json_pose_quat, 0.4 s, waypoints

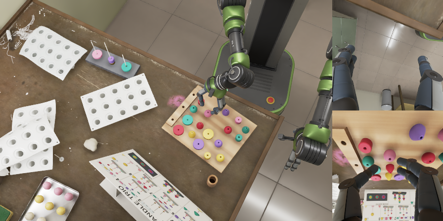R 530 -189 72, 34 -11 -93, 29 96 -1, 38, tips 0 -28 145, 12 27 146, -12 27 147. L 627 164 94, 0 0 -100, -100 0 0, 126, tips 0 75 145, 12 -74 147, -12 -74 147. Camera 1074 -136 1357, -35 -16 -92, -28 96 -6
{"right": {"position": [0.530, -0.189, 0.072], "rotation": [0.180, 0.141, 0.973, -0.029], "gripper": 0.038, "thumb": [0.000, -0.028, 0.145], "index": [0.012, 0.027, 0.146], "middle": [-0.012, 0.027, 0.147]}, "left": {"position": [0.627, 0.164, 0.094], "rotation": [0.000, 0.708, -0.706, -0.001], "gripper": 0.126, "thumb": [0.000, 0.075, 0.145], "index": [0.012, -0.074, 0.147], "middle": [-0.012, -0.074, 0.147]}}

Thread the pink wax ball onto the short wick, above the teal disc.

{"right": {"position": [0.536, -0.187, 0.029], "rotation": [0.179, 0.141, 0.973, -0.026], "thumb": [0.000, -0.029, 0.145], "middle": [-0.012, 0.028, 0.147]}}
